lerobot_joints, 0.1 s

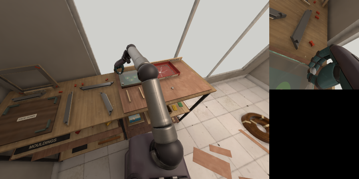R joints -13 60 -2 37 38 78 -86, 678 254 67, -1 -1 -100, -3 100 -1, 11, tips 16 33 124, 24 60 124, 6 60 125, -10 40 61, -21 40 55. Torso joints 588. Base. Camera 21 151 609, 64 -3 -77, -5 -100 0
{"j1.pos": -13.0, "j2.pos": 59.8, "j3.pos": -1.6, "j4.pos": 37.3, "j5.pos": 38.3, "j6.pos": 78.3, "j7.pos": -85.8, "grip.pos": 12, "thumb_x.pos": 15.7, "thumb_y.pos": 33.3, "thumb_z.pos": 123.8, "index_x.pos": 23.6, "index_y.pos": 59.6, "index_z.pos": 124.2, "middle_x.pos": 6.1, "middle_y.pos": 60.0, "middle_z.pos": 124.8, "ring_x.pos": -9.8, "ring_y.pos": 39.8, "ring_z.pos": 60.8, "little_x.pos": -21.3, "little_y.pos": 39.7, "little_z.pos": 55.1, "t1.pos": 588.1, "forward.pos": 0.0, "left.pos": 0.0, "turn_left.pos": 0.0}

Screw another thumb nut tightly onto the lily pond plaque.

{"j1.pos": -18.6, "j2.pos": 47.4, "j3.pos": -7.8, "j4.pos": 60.2, "j5.pos": 40.8, "j6.pos": 52.0, "j7.pos": -65.4, "grip.pos": 0, "thumb_x.pos": 17.2, "thumb_y.pos": 54.8, "thumb_z.pos": 115.8, "index_x.pos": 22.1, "index_y.pos": 52.0, "index_z.pos": 121.7, "middle_x.pos": 5.9, "middle_y.pos": 49.7, "middle_z.pos": 120.3, "ring_x.pos": -9.8, "ring_y.pos": 40.5, "ring_z.pos": 58.5, "little_x.pos": -20.6, "little_y.pos": 40.2, "little_z.pos": 53.8, "t1.pos": 588.1, "forward.pos": 0.0, "left.pos": 0.0, "turn_left.pos": 0.0}
